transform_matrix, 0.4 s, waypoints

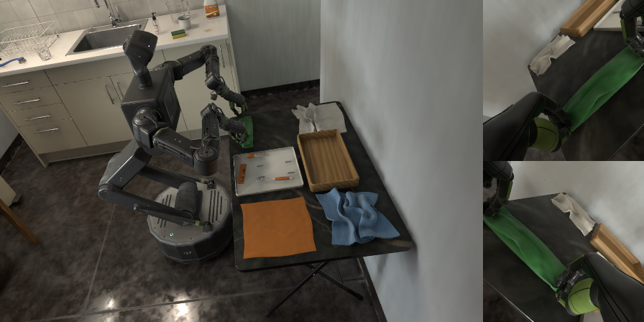R 390 -72 34, 0 0 -100, 98 20 0, 0, tips 16 42 122, 23 56 125, 6 55 123, -10 43 56, -22 42 51. L 389 141 34, 0 1 -100, -99 14 0, 0, tips 16 -44 122, 23 -55 124, 6 -54 123, -10 -43 56, -22 -42 51. Base. Camera 547 -1335 1029, -10 74 -66, 99 0 -15
right matrix: -0.203 0.979 0.000 0.390 0.979 0.203 -0.002 -0.072 -0.002 0.000 -1.000 0.034; gripper: 0.000; thumb: 0.016 0.042 0.122; index: 0.023 0.056 0.125; middle: 0.006 0.055 0.123; ring: -0.010 0.043 0.056; little: -0.022 0.042 0.051
left matrix: -0.137 -0.991 -0.001 0.389 -0.991 0.137 0.007 0.141 -0.007 0.002 -1.000 0.034; gripper: 0.000; thumb: 0.016 -0.044 0.122; index: 0.023 -0.055 0.124; middle: 0.006 -0.054 0.123; ring: -0.010 -0.043 0.056; little: -0.022 -0.042 0.051
base: 0.000 0.000 0.000

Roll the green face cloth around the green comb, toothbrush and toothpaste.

right thumb: 0.017 0.047 0.120; index: 0.022 0.052 0.123; middle: 0.006 0.053 0.123; ring: -0.010 0.042 0.056
left thumb: 0.016 -0.050 0.120; index: 0.022 -0.051 0.123; middle: 0.006 -0.052 0.122; ring: -0.011 -0.042 0.056; little: -0.021 -0.042 0.051
